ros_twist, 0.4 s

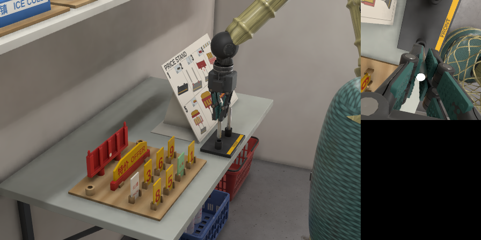R 552 -149 144, 0 1 -100, -100 -7 0, 8. Base. Camera -29 1239 866, 42 -79 -45, -88 -47 2

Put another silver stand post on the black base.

twist: {linear: {x: 0.000, y: -0.002, z: -0.020}, angular: {x: 0.00, y: 0.00, z: 0.00}}
gripper: {position: 0.000}
cmd_vel: {linear: {x: 0.000, y: 0.000}, angular: {z: 0.000}}
